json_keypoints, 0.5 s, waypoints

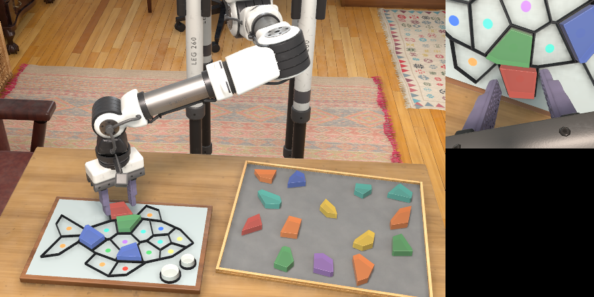R 695 -263 52, 0 -1 -100, 57 -82 1, 48. Base. Camera 1680 18 946, -80 -5 -60, -6 100 0
{"arm": {"points": [694.6, -261.9, 171.6, 675.3, -235.4, 51.3, 714.3, -291.1, 52.0]}, "base": [0.0, 0.0, 0.000]}

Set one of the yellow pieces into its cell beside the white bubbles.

{"arm": {"points": [689.5, -173.1, 191.6, 674.5, -152.5, 71.6, 704.3, -194.3, 71.7]}, "base": [-0.7, 0.1, 0.000]}
